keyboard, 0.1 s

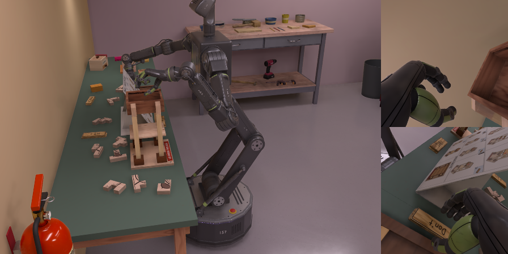R -393 877 2331, 10 99 1, 20 -1 -98, 46, tips 15 16 124, 21 78 125, 4 77 125, -13 78 122, -27 80 110. L -227 564 1517, -67 73 -12, 70 57 -44, 33, tips 15 -23 124, 24 -71 125, 6 -71 125, -10 -40 66, -21 -39 59. Base. Camera 952, -1 44 90, 100 3 0

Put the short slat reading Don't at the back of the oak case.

R> f4 s2
